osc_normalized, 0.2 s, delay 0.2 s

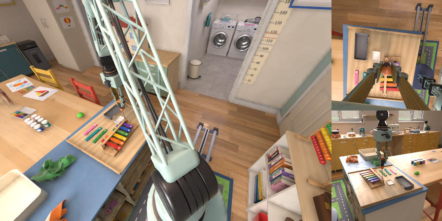R 654 -388 1006, -1 0 -100, -100 4 1, 32. Camera 17 136 1648, 32 -65 -69, -90 -44 0

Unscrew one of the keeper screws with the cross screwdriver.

[0.000, -0.004, 0.031, 0.000, 0.000, 0.000, 1.00]
